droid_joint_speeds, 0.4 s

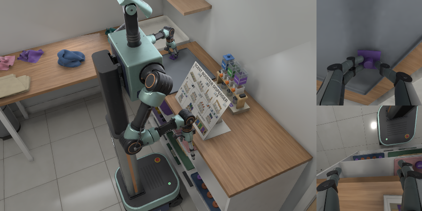R joints -40 8 135 0 -95 -80, 206 -279 40, 0 -11 -99, 9 99 -11, 126, tips 0 -75 146, 12 74 147, -12 74 147. L joints 28 39 47 35 -73 -89, 530 597 38, 17 5 -98, -44 90 -3, 25, tips 0 21 146, 12 -21 147, -12 -21 147. Torso joints 830. Base. Camera -251 -1088 1315, 24 66 -71, 92 -40 -6

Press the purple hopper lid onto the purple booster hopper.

[0.00, 0.00, 0.00, 0.00, 0.00, 0.00, 0.00, 0.000, 0.000, 0.000, 0.000, 0.000, 0.000, 0.000, 0.000, 0.000, 0.02, -0.01, -0.03, -0.01, 0.02, -0.01, 1.00, 0.000, -0.012, 0.000, 0.000, 0.019, 0.000, 0.000, 0.014, 0.000, 0.000, 0.000, 0.000, 0.000]
